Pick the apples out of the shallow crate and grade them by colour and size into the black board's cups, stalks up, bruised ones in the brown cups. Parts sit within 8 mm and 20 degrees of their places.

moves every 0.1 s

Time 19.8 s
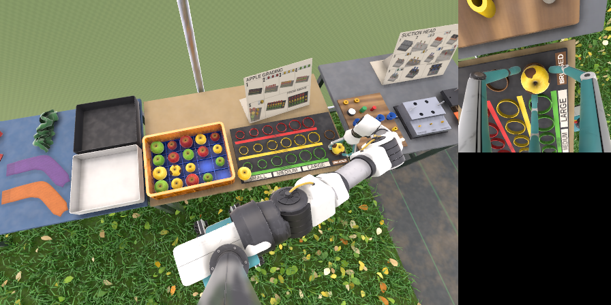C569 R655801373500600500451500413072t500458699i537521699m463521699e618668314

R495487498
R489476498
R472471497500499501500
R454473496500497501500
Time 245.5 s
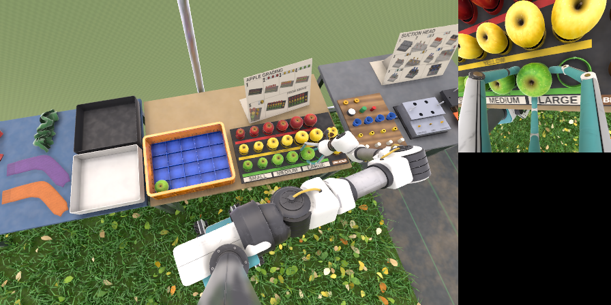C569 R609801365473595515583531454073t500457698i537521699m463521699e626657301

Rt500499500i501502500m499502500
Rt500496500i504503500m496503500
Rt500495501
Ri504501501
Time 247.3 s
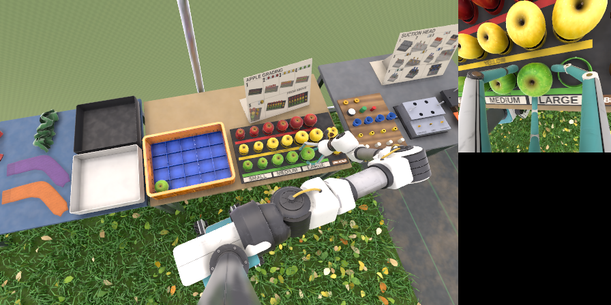C569 R609800365473595515583531454084t500452699i542524700m458524700e626657300

R498454496
R489446493499499500500
R472450494499497500500
R454461495499495500500
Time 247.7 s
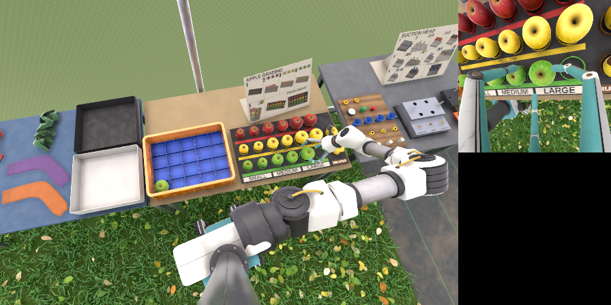C569 R606784364473595515584531455084t500452699i542524700m458524700e629648291

R439475498500493501500
R433485499500491501500
R431492499499489501500
R430496499499487500500
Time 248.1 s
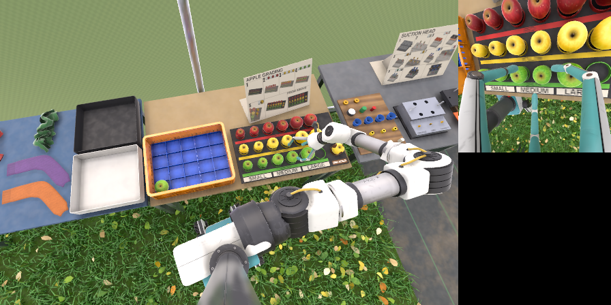C569 R584778363471595513588531463084t500452699i542524700m458524700e629646293

R430497498499485500500
R430498497500484500500
R431497496500484500500
R431497495500484500500
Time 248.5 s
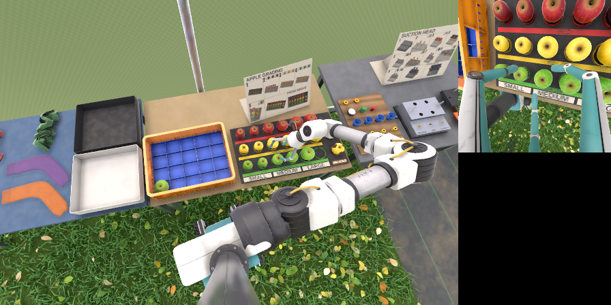C569 R560777362470595507593531480084t500452699i542524700m458524700e626652303

R431497494500484500500
R431498493500484500500
R431498491500483500500
R431497491500483500500
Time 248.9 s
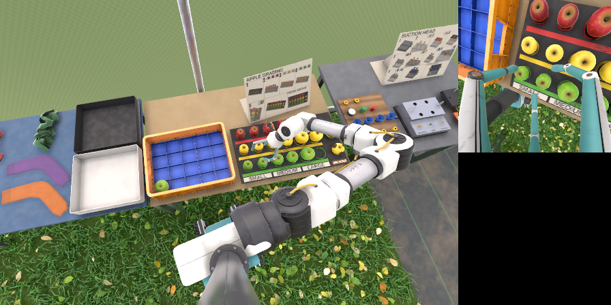C569 R536777360469595501595531499084t500452699i542524700m458524700e620662314

R431497490500483500500
R431497489500484500500
R432498487500484500500e464525538
R432497487500484500500
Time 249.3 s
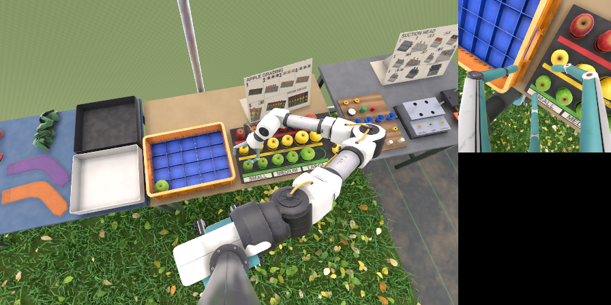C569 R512776355470595494593531518084t500452699i542524700m458524700e609672328

R432497486500484500500
R432498485500484500500
R432498484500484500500
R433498483500484500500e445518532
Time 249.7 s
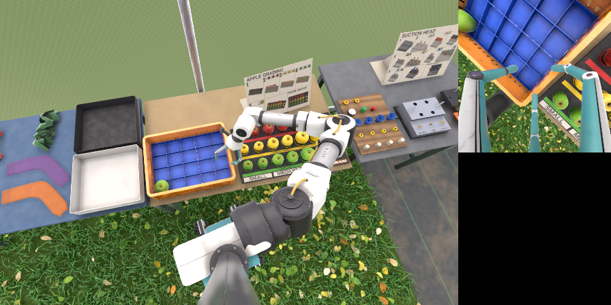C569 R488776350471595488588531536084t500452699i542524700m458524700e591680341

R433497482500484500500
R433497481500484500500
R434497480500484500500
R434498479501484500500
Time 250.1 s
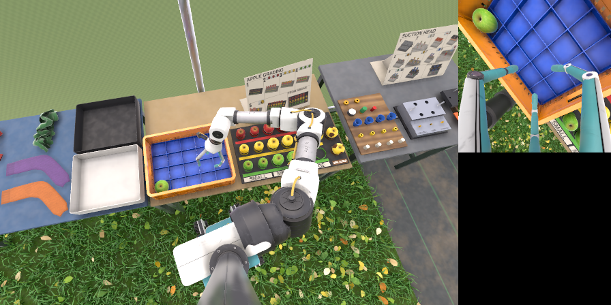C569 R465775344475595482579531553084t500452699i542524700m458524700e570686351

R434498479501484500500
R434498478501485500500
R434497477500487501500
R435497475500489501500
